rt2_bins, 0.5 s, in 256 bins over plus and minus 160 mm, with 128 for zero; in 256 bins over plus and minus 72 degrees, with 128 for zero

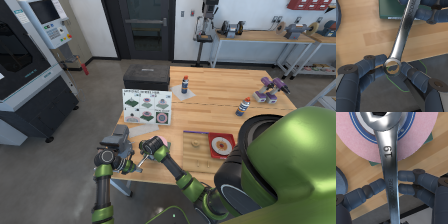R 478 -100 1022, 3 -1 -100, -89 -45 -2, 16, tips 0 -17 129, 12 16 130, -12 16 130. L 430 -2 1038, 10 -28 -96, -77 -63 10, 20, tips 0 20 145, 12 -17 146, -12 -17 146. Base. Camera 102 -40 1836, 59 -33 -74, -49 -87 0

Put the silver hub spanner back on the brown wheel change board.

0 125 127 128 128 128 131 254 128 128 128 128 128 128 128 128 128 118 123 128 128 128 134 244 128 128 128 128 128 128 128 128 128 128 128 128
